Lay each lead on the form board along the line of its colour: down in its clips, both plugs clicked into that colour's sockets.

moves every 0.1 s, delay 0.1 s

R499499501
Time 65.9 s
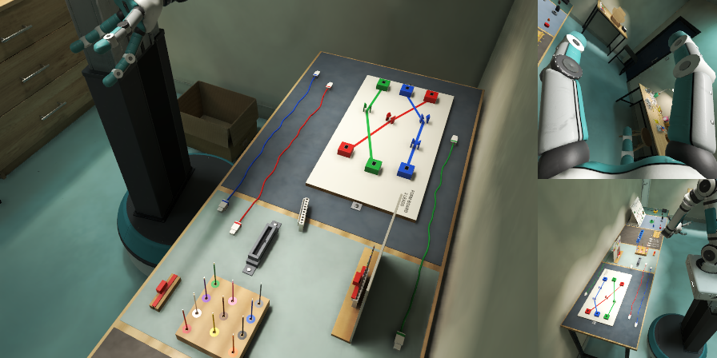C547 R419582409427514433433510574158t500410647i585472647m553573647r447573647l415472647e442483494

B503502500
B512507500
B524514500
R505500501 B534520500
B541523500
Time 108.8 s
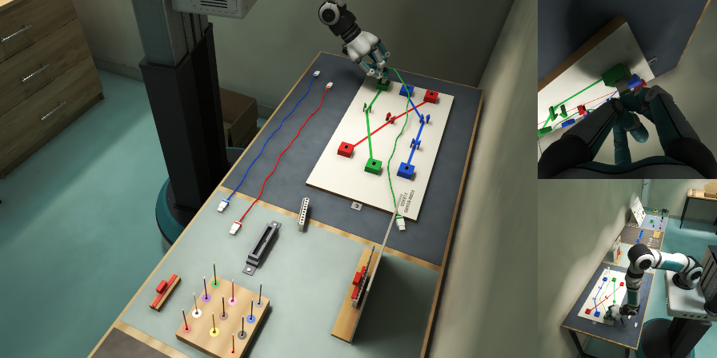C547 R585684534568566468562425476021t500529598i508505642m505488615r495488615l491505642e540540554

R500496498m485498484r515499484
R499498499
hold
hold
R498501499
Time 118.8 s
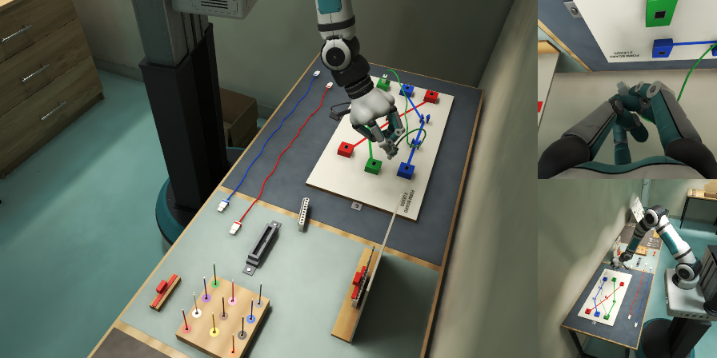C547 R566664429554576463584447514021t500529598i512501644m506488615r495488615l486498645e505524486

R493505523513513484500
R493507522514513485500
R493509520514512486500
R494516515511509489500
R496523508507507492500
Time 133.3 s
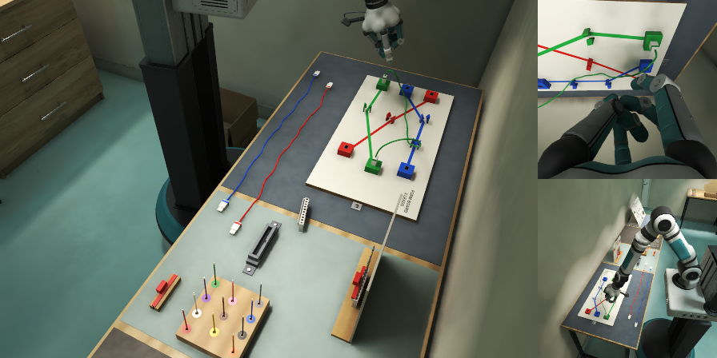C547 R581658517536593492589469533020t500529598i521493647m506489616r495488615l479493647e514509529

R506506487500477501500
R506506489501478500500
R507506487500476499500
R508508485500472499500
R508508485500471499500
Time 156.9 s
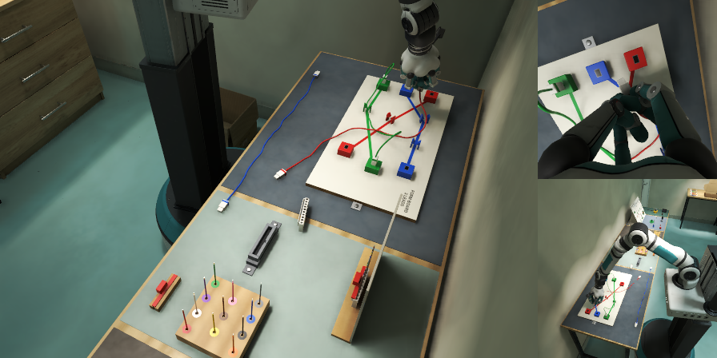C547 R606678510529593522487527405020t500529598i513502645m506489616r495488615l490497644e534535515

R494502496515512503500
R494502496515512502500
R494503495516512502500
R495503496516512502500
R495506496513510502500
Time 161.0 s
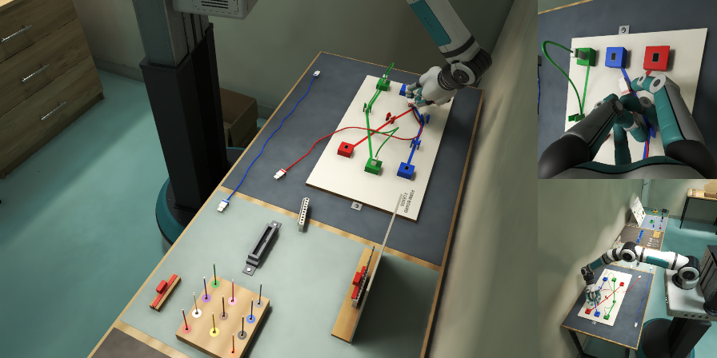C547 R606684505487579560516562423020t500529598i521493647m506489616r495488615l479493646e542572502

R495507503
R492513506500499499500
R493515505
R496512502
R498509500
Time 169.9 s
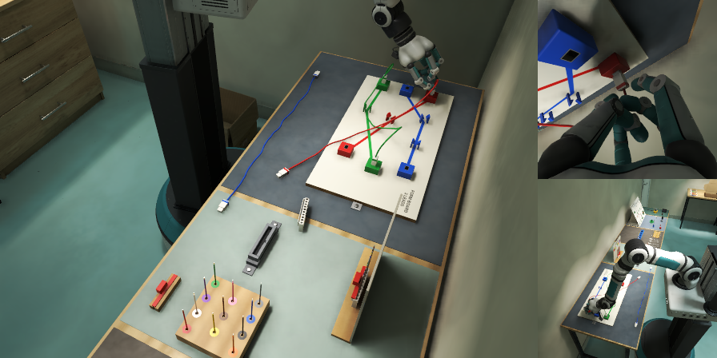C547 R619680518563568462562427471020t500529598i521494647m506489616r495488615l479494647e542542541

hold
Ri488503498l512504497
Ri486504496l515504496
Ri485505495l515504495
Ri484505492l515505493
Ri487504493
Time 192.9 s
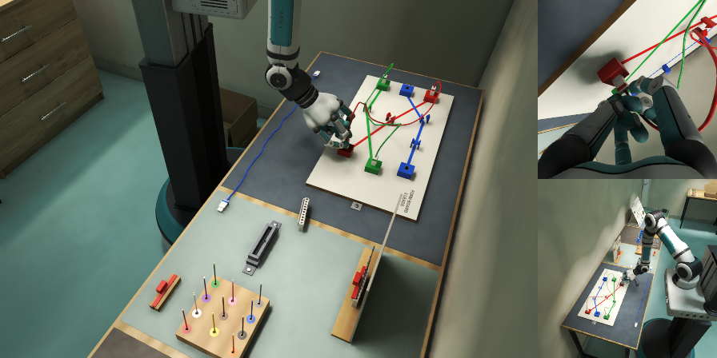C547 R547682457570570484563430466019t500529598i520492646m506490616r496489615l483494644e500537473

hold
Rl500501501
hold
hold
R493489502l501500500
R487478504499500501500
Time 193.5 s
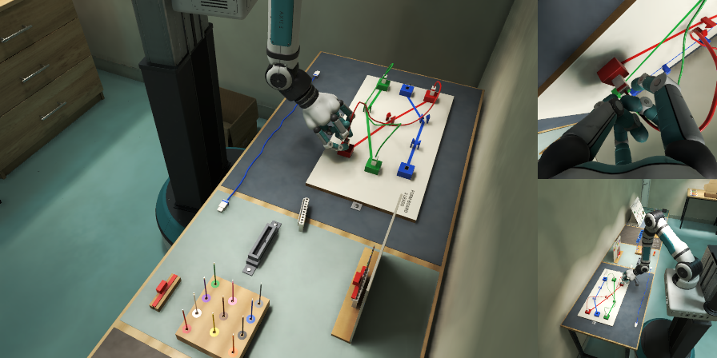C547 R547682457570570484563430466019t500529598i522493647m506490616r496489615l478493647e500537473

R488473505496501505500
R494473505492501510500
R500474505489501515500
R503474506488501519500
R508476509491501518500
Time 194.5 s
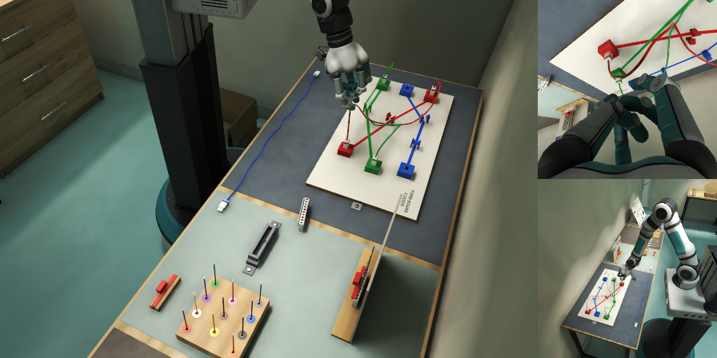C547 R554657470529593477587464465019t500529598i522493647m506490616r495489615l479493647e501507510

R526489522519508509500
R515494512511505505500
hold
R498499499
hold
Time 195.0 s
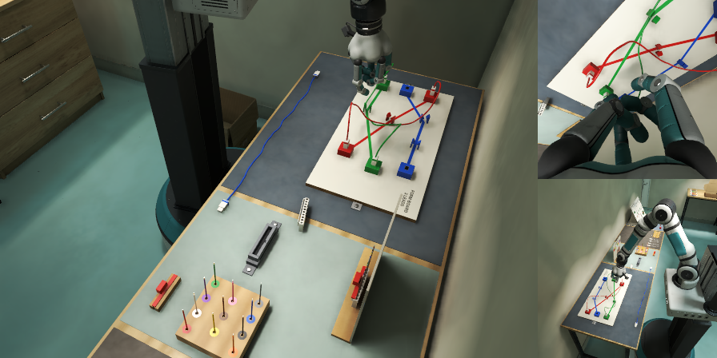C547 R560655476519598492586479454019t500529598i522493647m506490616r496489615l479493647e503507512

hold
hold
R499500499
hold
hold
R511501503497491506500
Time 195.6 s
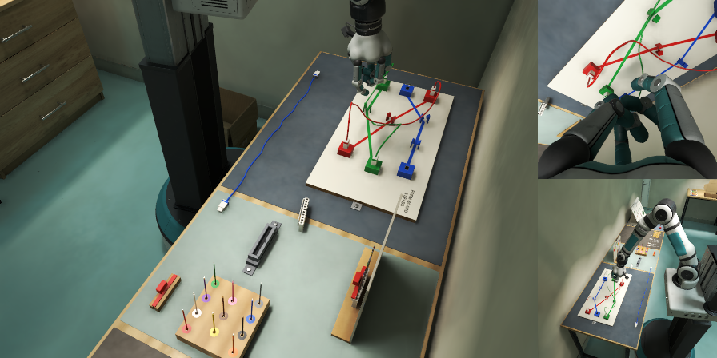C547 R560655476519598492586479453019t500529598i522493647m506490616r495489615l479493647e504507512

R522503506494482511500
R526504508489480512500
R524503508485481510500
R522503508484481506500
R521503507484481502500
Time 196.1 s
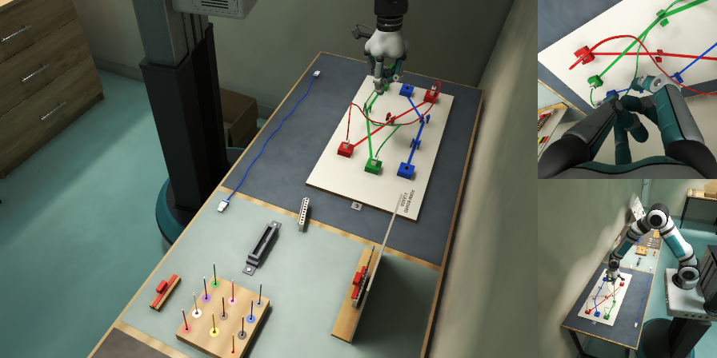C547 R572657479507597478598490486019t500529598i522493647m506490616r496489615l479493647e515513518

R522503507488482497500
R523503506493482492500
R523504506499482489500
R524506507507482486500
R525509506512482486500
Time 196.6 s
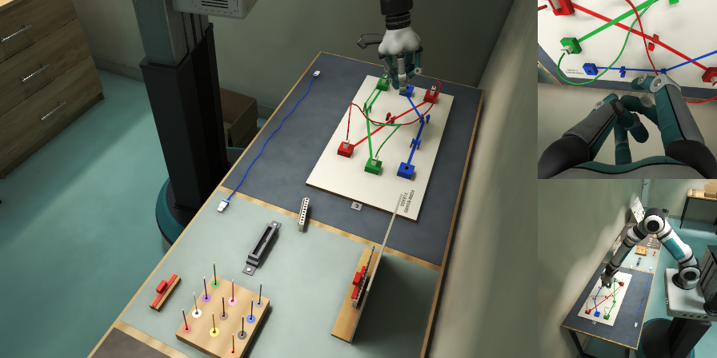C547 R586659483527592470595478521019t500529598i522493647m506490616r495489615l479493647e518515519

R524515505512486488500
R521522504509491491500
R516530502
R511535501501499498500
R508534501
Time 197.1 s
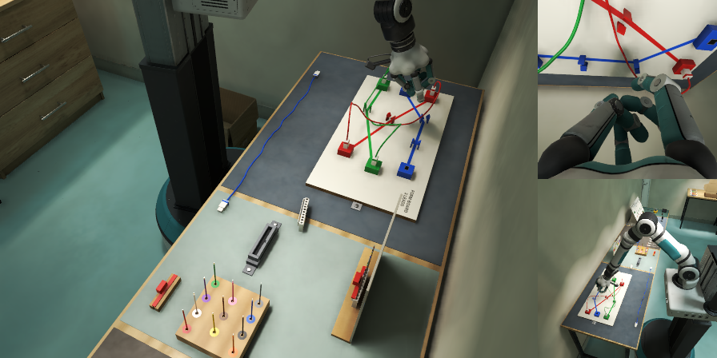C547 R597670486544589491586461532019t500529598i522493647m506490616r495489615l479493647e525524512

R506529499
R505526499
R504523499
R503518499
R502512499
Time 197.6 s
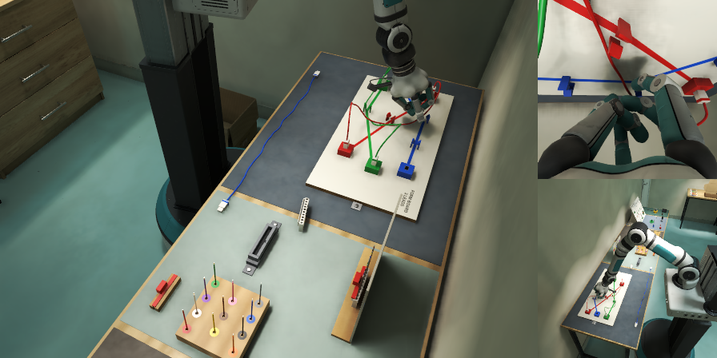C547 R601686486545589491586460532019t500529598i522493647m506490616r495489615l479493647e533538509

R501505499
R499501500
hold
hold
hold
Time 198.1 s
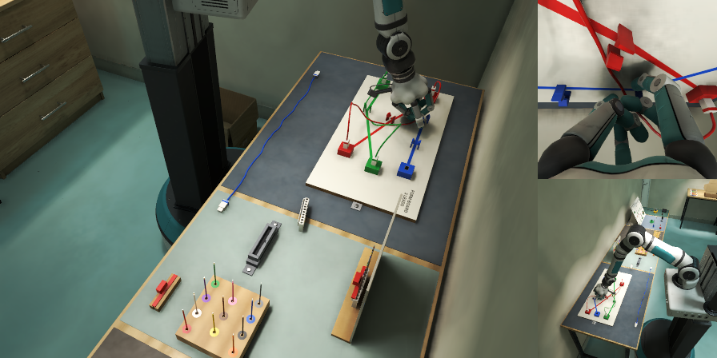C547 R602690486545589491586460532019t500529598i522493647m506490616r495489615l479493647e535541508

hold
R499498500
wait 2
R499499500i496501500l504501500
Ri485505495l515505495
Ri484505494l516505494
Ri483505492l516506492
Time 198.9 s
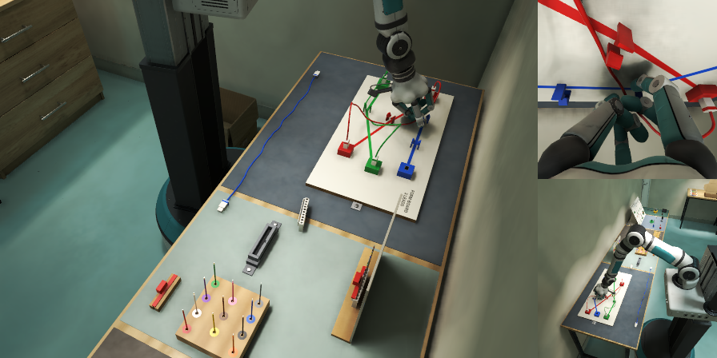C547 R602689486545589491586460532019t500529598i514496645m506490616r495489615l487495645e535541508

Ri484505491l516505491
hold
hold
hold
hold
R497489502495494505500
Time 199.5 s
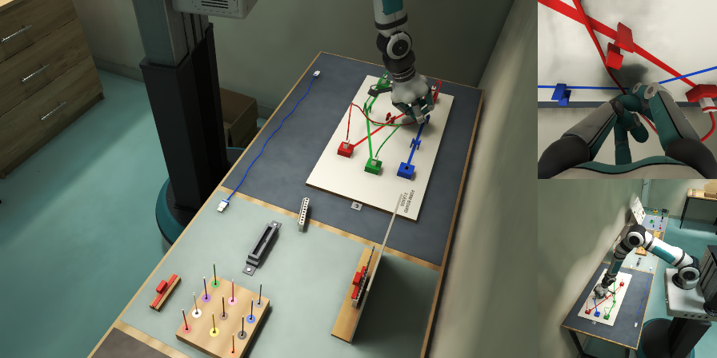C547 R602689486545589491586460532019t500529598i509500643m506490616r495489615l492500643e535541508

R495478503490488512500
R493474505488487515500
R490477505489487515500
R485483505493488516500
R482489505497489516500
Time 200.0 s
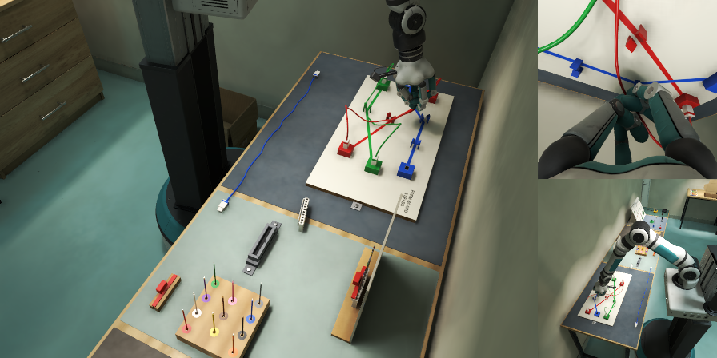C547 R597679488524595482582490557019t500529598i509500643m506490616r495489615l492500643e532531516

R484494504502491513500
R486498502507494510500
R488501501511495506500
R489502502513496503500
R490504503514497501500
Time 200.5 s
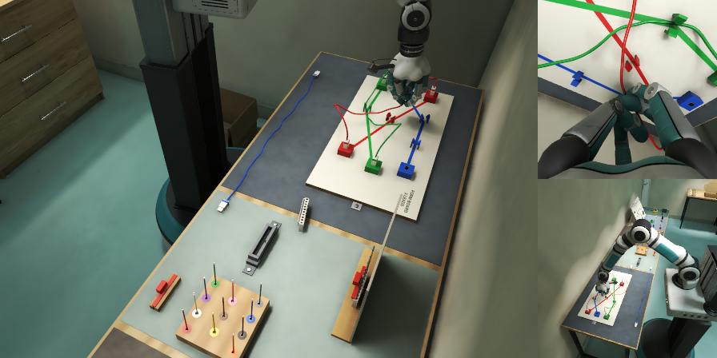C547 R590678490510599495576496565019t500529598i509500643m506490616r495489615l492500643e531530514

R492507504512498499500
R495514506507499498500
R498518508503499499500
R499513506
hold
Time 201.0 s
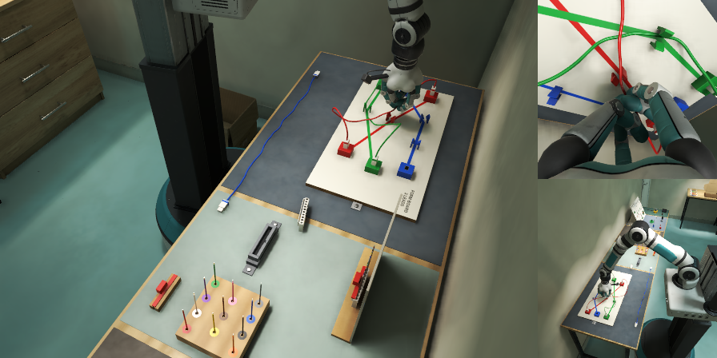C547 R587685494511599510574486566019t500529598i509500643m506490616r495489615l492500643e532536509

hold
hold
hold
R499501500500495500500
R499502499500489500500
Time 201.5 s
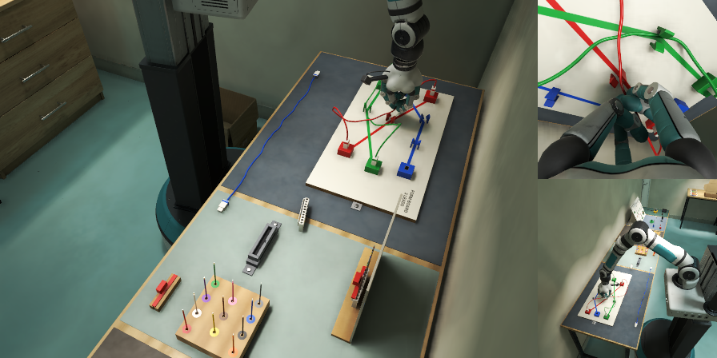C547 R587685494511599510573486567019t500529598i509500643m506490616r495489615l492500643e532536509

R500502499500487500500
R500502499500487500500
R499503499500486500500
R499504499500487500500
R500507499500493500500
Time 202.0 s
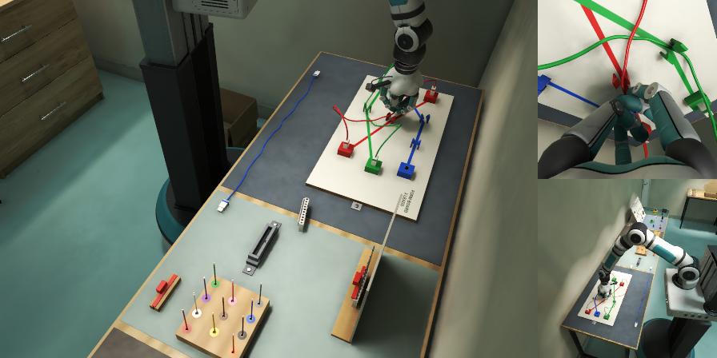C547 R587687494507599512552486584019t500529598i509500643m506490616r495489615l492500643e533539508

R499510500
R498510500
R499508501i481502488
R499503503500505499500i481501487
R498500507500510499500i481501487
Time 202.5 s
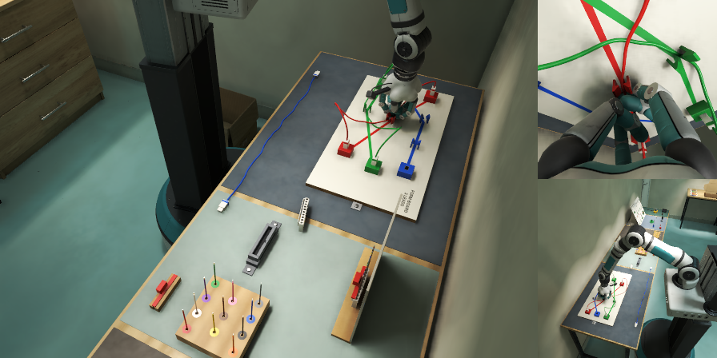C547 R587692494508599512553486583019t500529598i508501643m506490616r495489615l492501643e535542507

R499498510500513500500
R503498511500514500500
R505498511500515500500
R505497511500514500500
R509495515500508500500
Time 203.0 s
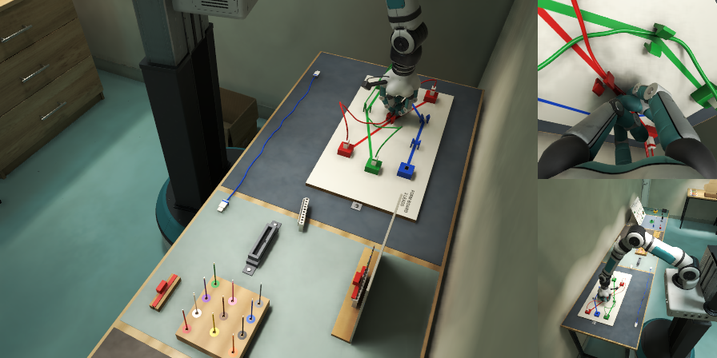C547 R589691499510599510572486568019t500529598i508500643m506490616r495489615l492501643e536541511

R513493520
R516491521
R515491519
R509494512
hold
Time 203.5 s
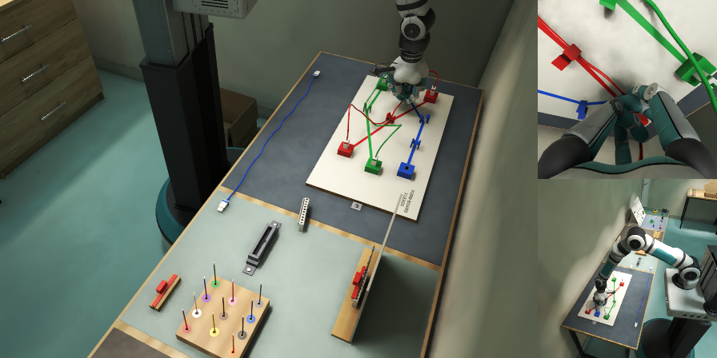C547 R596688510510599509574486565019t500529598i508500643m506490616r495489615l492501643e538539518

hold
hold
hold
Ri497496499l496495502
Ri509493500l491494500
Ri509494500l491494500
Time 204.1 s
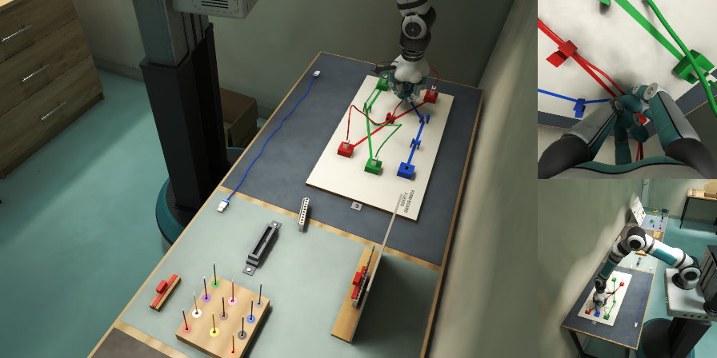C547 R596688510510599510574486565019t500529598i508498643m506490616r495489615l490499644e538539518

Ri510497500l489495501
Ri513496502l485495503
Ri515496502l484495503
Ri516495503l484495503
Ri516495502l483495502
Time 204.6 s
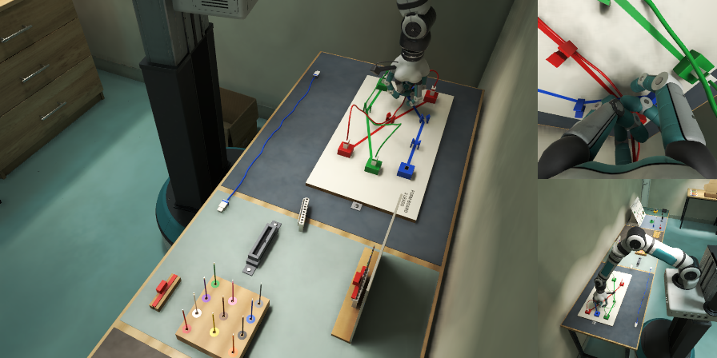C547 R596688510510599510574486565019t500529598i526491644m506490616r495489615l471491646e538539518

Ri517495501l483494501
Ri514496501l484495500
Rl485495499
hold
hold
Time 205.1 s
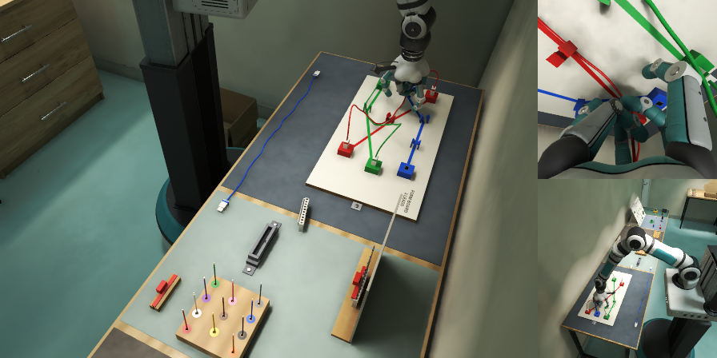C547 R596688510510599510574486565019t500529598i545485647m506490616r495489615l448483647e538539518

R499494500e500496500
R499486500e500488500
R499479499e500481500
R499476499e500478500
R499477500e500479500
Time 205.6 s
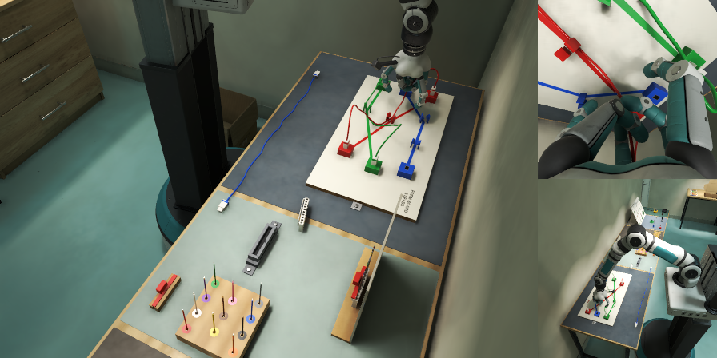C547 R596682510511599510574486565019t500529598i546485647m506490616r495489615l444482647e537534519

R499500500e502501499
R499510499e501512500
hold
hold
hold
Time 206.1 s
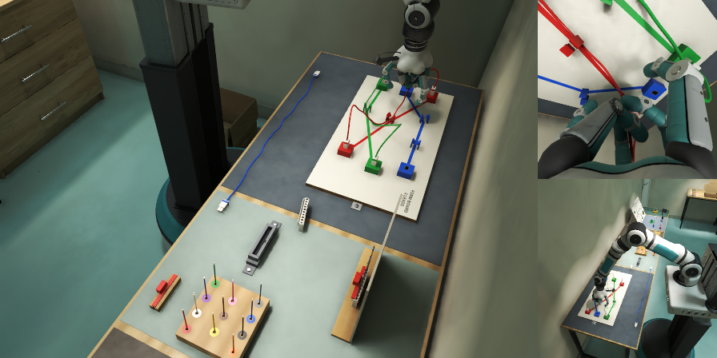C547 R597680510510599510574486565019t500529598i546485647m506490616r495489615l444482647e537532519

hold
R499496500e501498500
R499489500e500491500
R499484500e500486500
R499485499e501487500
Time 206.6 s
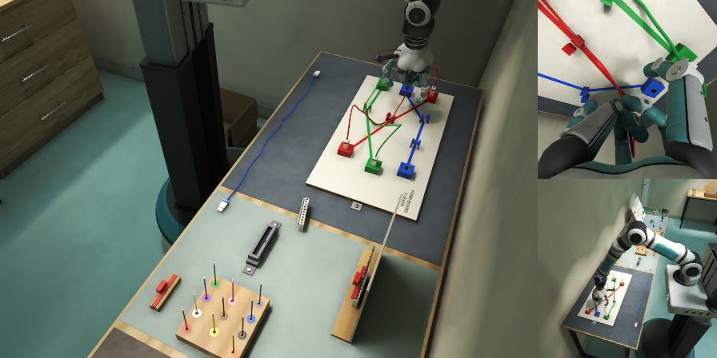C547 R597677510511599510574486565019t500529598i546485647m506490616r495489615l444482647e537528519

R499492499
hold
hold
hold
hold
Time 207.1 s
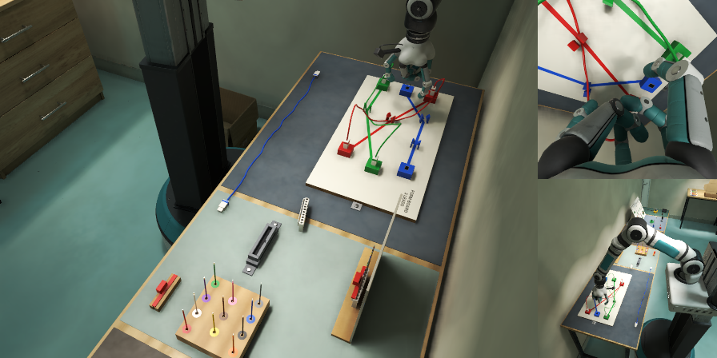C547 R597674510510599510574486565019t500529598i546485647m506490616r495489615l444482647e537526519

hold
R491481500502504500500
R483465500504509500500
R479466505507517501500
R478478511510524503500
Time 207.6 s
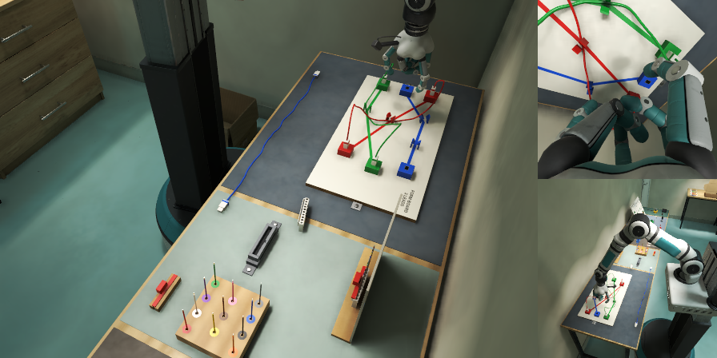C547 R592665510512599512580483557019t500529598i546485647m506490616r495489615l444482647e531516519

R478486515512526505500
R477491516512526506500
R476494517513526507500
R475496518513526508500
R475498517512525508500
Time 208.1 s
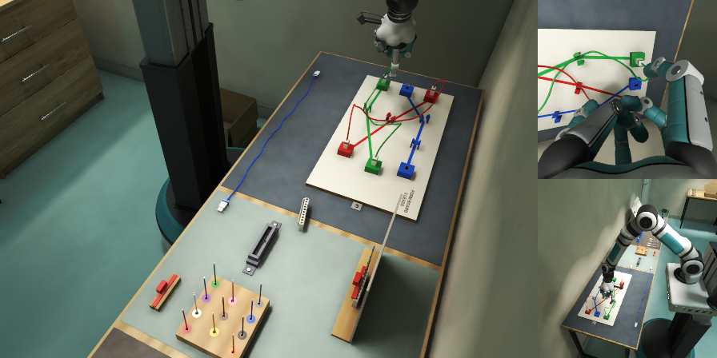C547 R580659519511595528599486508019t500529598i546485647m506490616r495489615l444482647e525510518

R476499517512525508500
R476500517513525509500
R476500517513525510500
R476501517512525510500
R476502517512524511500
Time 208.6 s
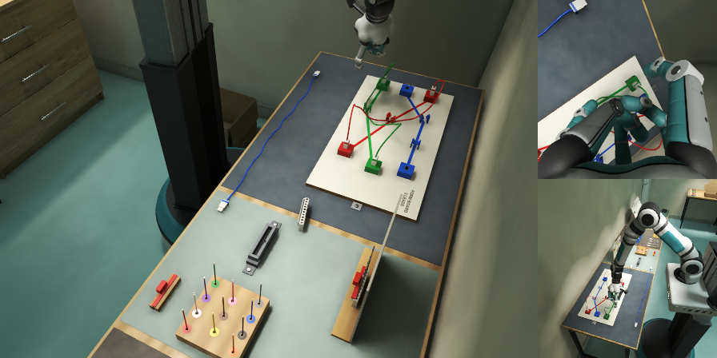C547 R567659529513589544591507459019t500529598i546485647m506490616r495489615l444482647e523509516

R476504515512524511500
R476505514511524512500
R476506514511524512500
R477508513511524512500
R477510512511524513500
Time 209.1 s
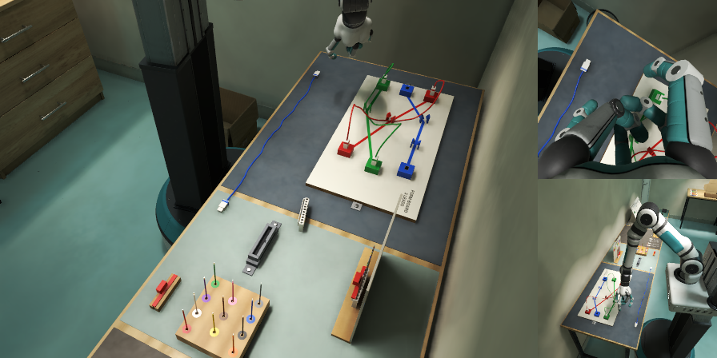C547 R555662538517582555559536428019t500529598i546485647m506490616r495489615l444482647e525512512

R477511511510524514500
R479512510510524514500
R479514509509524514500
R479515509509524514500
R479515509509524514500
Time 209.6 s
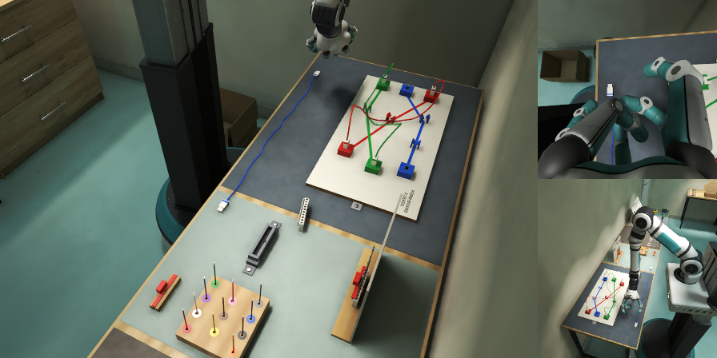C547 R544668543522577560515559420019t500529598i546485647m506490616r495489615l444482647e528519507

R480517508508524514500
R482521507507522514500
R486528505505514509500
R491531504
R495520502500501500500
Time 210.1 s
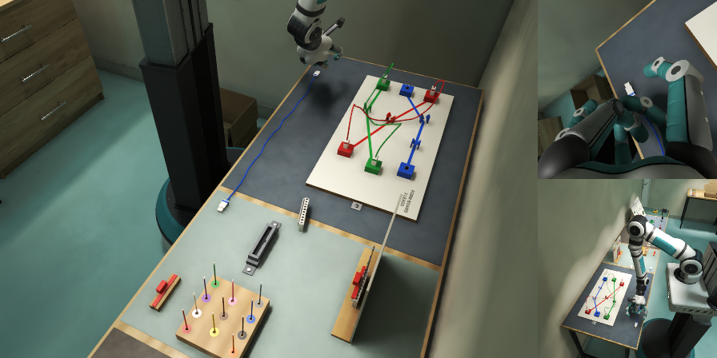C547 R535682548528574561469567433019t500529598i546485647m506490616r495489615l444482647e535538499

R497506500
hold
R499499500
Ri489503500l511504500
Ri489503503l512504503
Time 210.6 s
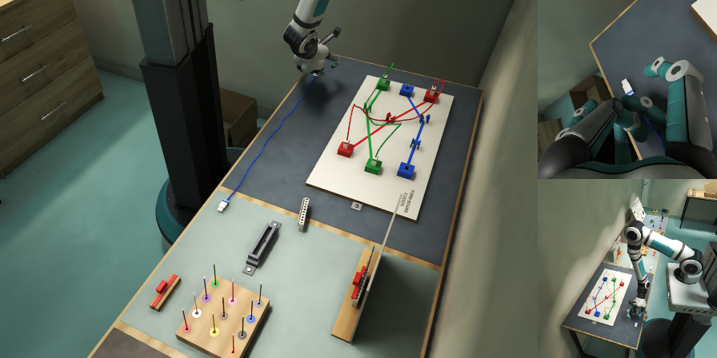C547 R534685548529574561469567433019t500529598i546485647m506490616r495489615l444482647e535540499

Ri489504502l512504503
Ri487504500l513504502
Ri484505497l515505499
Ri488504498l517505498
Rl516505497
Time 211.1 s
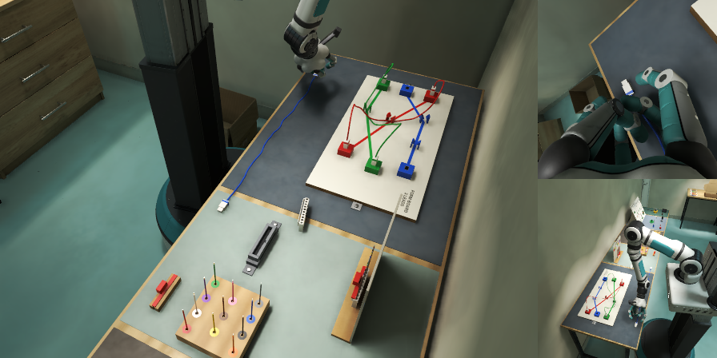C547 R534685548529574561469567433019t500529598i529491648m506490616r495489615l462488649e535539499

Rl512504498
hold
Ri499500500
hold
hold
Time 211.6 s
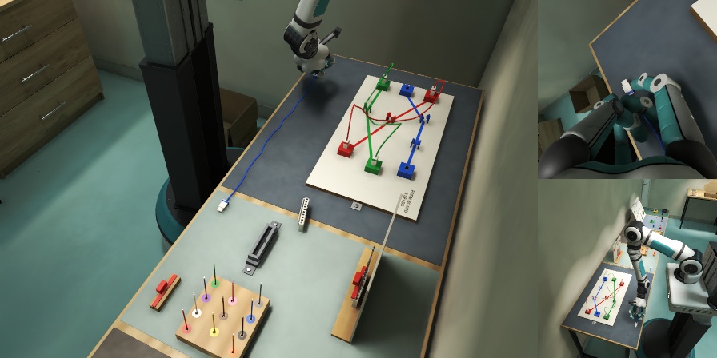C547 R534685548529574561469567433019t500529598i521493647m506490616r495489615l479493646e535539499

R497510505
R496520509
R497521507
R498517503
R498513500
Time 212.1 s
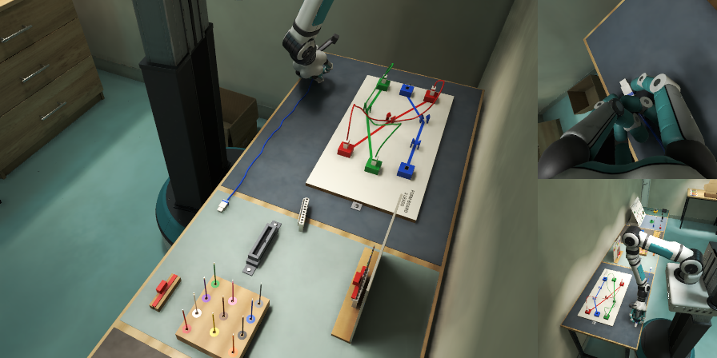C547 R533693551529574561469567433019t500529598i521493647m506490616r495489615l479493646e539547500

R499509500
R500504499
R499501500
hold
hold
Ri490503500l510503500
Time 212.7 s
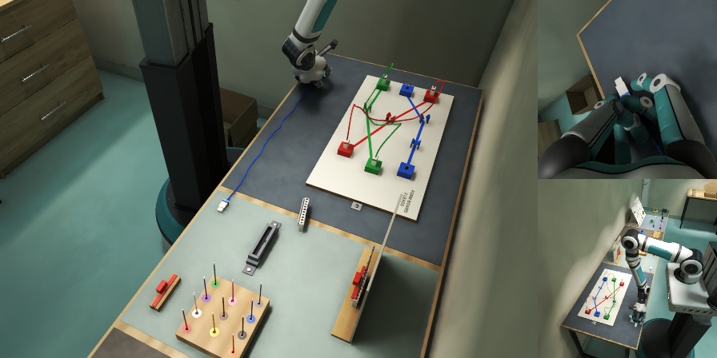C547 R533696551529574561469567433019t500529598i521493647m506490616r495489615l479493646e540552500

Ri484505494l516505494
Ri483506492l517505492
Ri480507486l520507487
Ri480507486l520506486
hold
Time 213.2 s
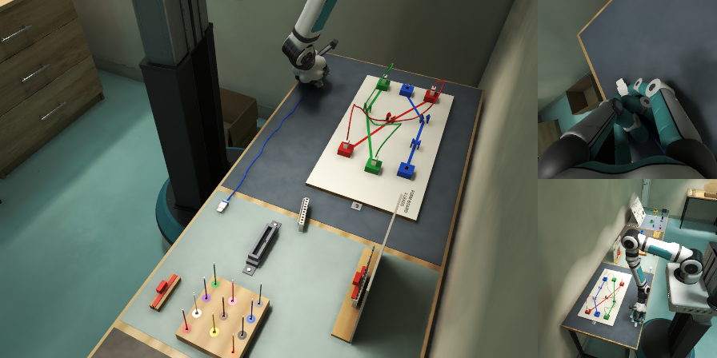C547 R533696551529574561469567433019t500529598i513497645m506490616r495489615l487497645e540552500

Ri481504487
hold
hold
R500486499497491502500
R503472498494481502500
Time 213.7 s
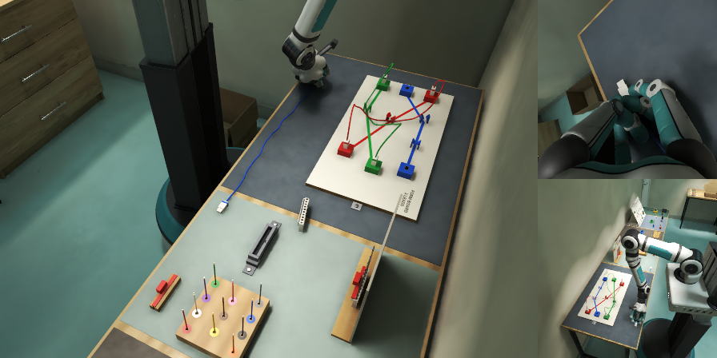C547 R533694551525575561471566430019t500529598i513499644m506490616r495489615l487500644e539548502

R508468497492477500500
R511471497490478499500
R515474496489478498500
R518477495488479497500
R519479493487480495500
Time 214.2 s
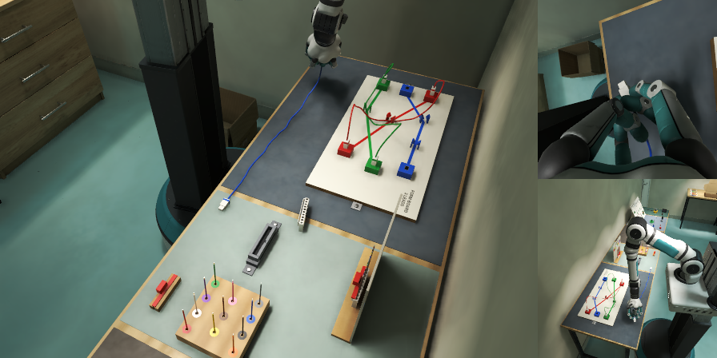C547 R539680549504585553502553415019t500529598i513500644m506490616r495489615l487500644e536527514

R519479493486480494500
R519479494485481494500
R519479494485483493500
R520478493485484491500
R522477492485484489500
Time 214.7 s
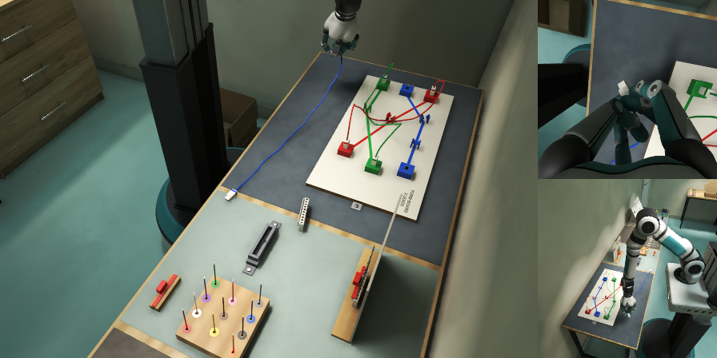C547 R550669545501596528538525411019t500529598i513500644m506490616r495489615l487500644e529511529

R523478491485484488500
R525481491485485487500
R529485489484486487500
R532489488484487488500
R528494490487490491500
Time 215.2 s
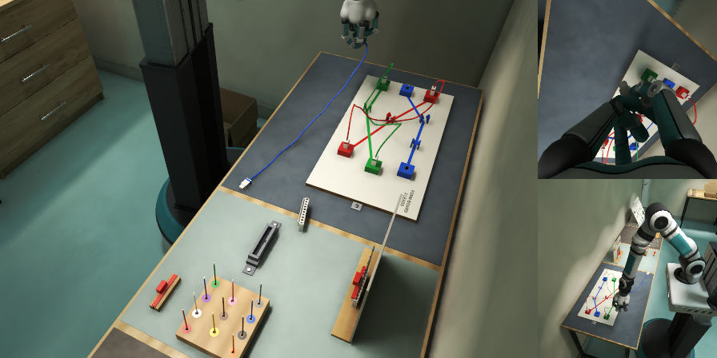C547 R565660539520598502564489424019t500529598i513500644m506490616r495489615l487500644e521502538

R521498492489492494500
R518500493490493495500
R519501493491493495500
R526506490488491494500
R535511486484489491500
